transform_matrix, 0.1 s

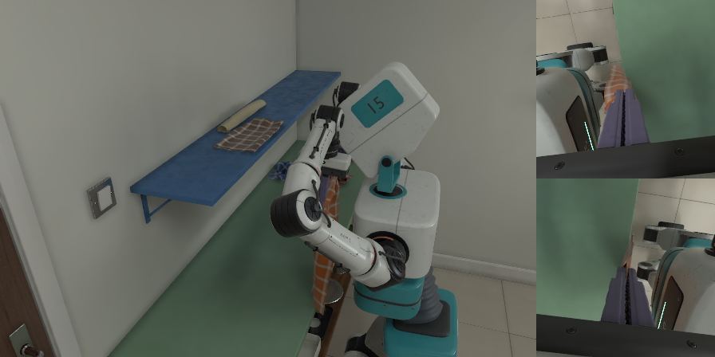R 235 -121 402, 9 0 -100, -100 0 -9, 3. L 237 115 401, 8 0 -100, 100 -1 8, 2. Base. Camera -14 1103 999, 33 -83 -44, -93 -35 -4
right matrix: -0.001 -0.996 0.087 0.235 -1.000 0.001 0.001 -0.121 -0.001 -0.087 -0.996 0.402; gripper: 0.003
left matrix: 0.014 0.996 0.084 0.237 1.000 -0.014 -0.004 0.115 -0.002 0.084 -0.996 0.401; gripper: 0.002
base: 0.000 0.000 0.000

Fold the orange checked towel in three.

right matrix: -0.001 -0.998 0.062 0.230 -1.000 0.001 0.001 -0.122 -0.001 -0.062 -0.998 0.403; gripper: 0.005
left matrix: 0.006 0.998 0.066 0.231 1.000 -0.006 0.004 0.116 0.004 0.066 -0.998 0.402; gripper: 0.000
